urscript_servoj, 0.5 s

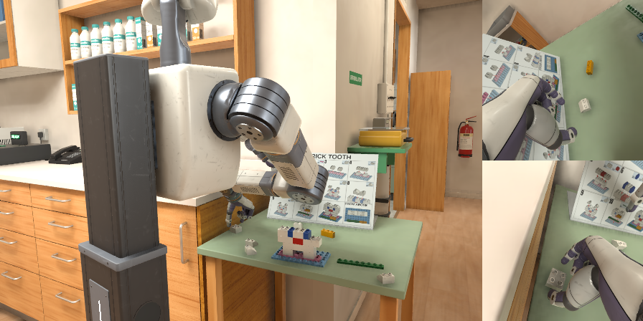R joints 54 -6 -93 81 15 -75 106, 466 219 41, 2 31 -95, 100 -6 0, 32, tips 15 14 124, 15 80 125, 6 44 74, -10 40 66, -21 40 59. L joints 105 28 -137 83 -37 21 138, 620 110 142, 0 0 -100, -51 86 0, 28, tips 16 -17 124, 15 -76 125, 6 -43 74, -10 -40 66, -21 -40 59. Torso joints 690. Base. Camera -473 -663 447, 74 66 -14, 67 -74 -3
servoj([0.9439, -0.1126, -1.6191, 1.4216, 0.2624, -1.3131, 1.8506]) # right
rq_move(169) # right
set_thumb([0.015, 0.014, 0.124]) # right
set_index([0.015, 0.080, 0.125]) # right
set_middle([0.006, 0.044, 0.074]) # right
set_ring([-0.010, 0.040, 0.066]) # right
set_little([-0.021, 0.040, 0.059]) # right
servoj([1.8386, 0.4802, -2.3903, 1.4399, -0.6453, 0.3678, 2.4013]) # left
rq_move(181) # left
set_thumb([0.016, -0.017, 0.124]) # left
set_index([0.015, -0.076, 0.125]) # left
set_middle([0.006, -0.043, 0.074]) # left
set_ring([-0.010, -0.040, 0.066]) # left
set_little([-0.021, -0.040, 0.059]) # left
set_torso([0.690])
set_base([0.000, 0.000, 0.0000])

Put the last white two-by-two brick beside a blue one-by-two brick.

servoj([0.9207, -0.1153, -1.6321, 1.3865, 0.2375, -1.2795, 1.8566]) # right
rq_move(188) # right
set_thumb([0.015, 0.019, 0.124]) # right
set_index([0.015, 0.075, 0.125]) # right
set_ring([-0.010, 0.040, 0.065]) # right
set_little([-0.022, 0.040, 0.059]) # right
set_index([0.015, -0.077, 0.125]) # left
set_little([-0.022, -0.039, 0.059]) # left
set_base([0.000, 0.000, 0.0002])
